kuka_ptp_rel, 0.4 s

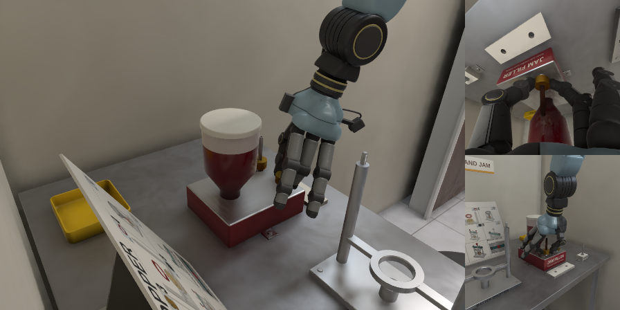R joints 4 32 4 122 -12 6 -74, 698 1 881, 34 1 -94, 8 100 4, 23, tips 0 -25 175, 30 101 174, 0 21 177, -30 98 175. Torso joints 499. Camera 911 572 1268, -16 -85 -50, -98 18 1

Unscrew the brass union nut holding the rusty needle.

PTP_REL {A1 14.67, A2 1.85, A3 14.00, A4 -1.11, A5 -1.34, A6 2.66, A7 -19.00}
GRIP(8.1)
SET_middle({middle_x 0.0, middle_y 0.1, middle_z 0.9})
SET_ring({ring_x 0.0, ring_y -3.2, ring_z 0.7})
